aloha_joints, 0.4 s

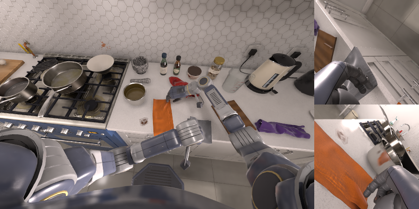R joints 26 44 -57 58 86 -70 -93, 538 -40 469, 18 25 -95, -17 96 22, 15, tips 15 25 124, 15 68 125, 6 43 74, -10 40 66, -22 39 59. L joints -39 20 -28 101 -1 -97 -33, 299 -111 516, 37 35 -86, -2 93 37, 35, tips 15 -22 124, 24 -72 126, 6 -72 125, -10 -40 66, -21 -39 59. Torso joints 725. Base. Head 6 57. Camera 103 6 1095, 54 5 -84, 10 -100 0
[-0.689, 0.354, -0.485, 1.765, -0.014, -1.691, -0.570, 0.36, 0.015, -0.022, 0.124, 0.024, -0.072, 0.126, 0.006, -0.072, 0.125, -0.010, -0.040, 0.066, -0.021, -0.039, 0.059, 0.446, 0.775, -0.999, 1.016, 1.493, -1.225, -1.628, 0.16, 0.015, 0.025, 0.124, 0.015, 0.068, 0.125, 0.006, 0.043, 0.074, -0.010, 0.040, 0.066, -0.022, 0.039, 0.059, 0.725, 0.000, 0.000, 0.000, 0.098, 0.999]

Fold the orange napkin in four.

[-0.689, 0.355, -0.485, 1.766, -0.014, -1.693, -0.570, 0.37, 0.015, -0.021, 0.124, 0.023, -0.072, 0.126, 0.006, -0.072, 0.125, -0.010, -0.040, 0.066, -0.021, -0.039, 0.059, 0.441, 0.726, -0.885, 0.850, 1.727, -1.287, -1.856, 0.10, 0.015, 0.031, 0.123, 0.015, 0.064, 0.124, 0.006, 0.044, 0.074, -0.010, 0.040, 0.066, -0.021, 0.039, 0.059, 0.724, 0.000, 0.000, 0.000, 0.098, 0.999]
